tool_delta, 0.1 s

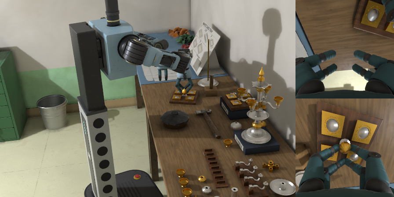R 162 918 1930, -1 100 0, -100 -1 2, 20, tips 19 -17 130, 19 19 130, -19 5 126, -19 -4 126. L 41 891 2029, 0 100 0, -1 0 -100, 34, tips 19 25 110, 19 -25 109, -19 -25 110, -19 25 110. Base. Camera 967, -3 45 89, 100 6 0

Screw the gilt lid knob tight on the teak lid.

R504491501500500562485t499534480i501452462m500467473r500532473 L500500500500500500499t500501501i500500500m500500500r500500500
